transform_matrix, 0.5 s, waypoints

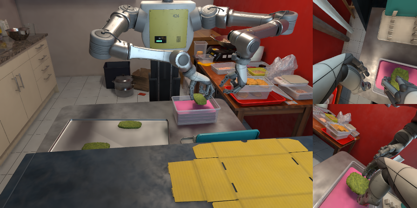R 463 130 117, 0 2 -100, -6 100 2, 56, tips 12 12 134, 26 84 136, 7 84 136, -11 45 62. L 462 245 163, -47 -55 -69, -39 -58 72, 16, tips 16 -35 135, 26 -67 135, 7 -67 136, -11 -44 71. Base. Camera 1420 -132 614, -87 4 -48, 5 100 -1
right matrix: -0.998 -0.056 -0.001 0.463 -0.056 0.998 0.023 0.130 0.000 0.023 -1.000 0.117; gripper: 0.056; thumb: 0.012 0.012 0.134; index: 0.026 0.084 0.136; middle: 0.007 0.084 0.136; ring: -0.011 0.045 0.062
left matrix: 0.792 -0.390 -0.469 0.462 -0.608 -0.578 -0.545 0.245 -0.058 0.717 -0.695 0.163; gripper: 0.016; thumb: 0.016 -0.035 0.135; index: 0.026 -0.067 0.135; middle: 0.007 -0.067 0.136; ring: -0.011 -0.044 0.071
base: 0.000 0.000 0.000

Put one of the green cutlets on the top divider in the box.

right matrix: -0.999 -0.052 -0.001 0.462 -0.052 0.998 0.022 0.129 0.000 0.022 -1.000 0.080; gripper: 0.042; thumb: 0.011 0.021 0.134; index: 0.026 0.080 0.134; middle: 0.007 0.081 0.134; ring: -0.011 0.044 0.064
left matrix: 0.792 -0.390 -0.469 0.462 -0.608 -0.578 -0.545 0.245 -0.059 0.717 -0.695 0.162
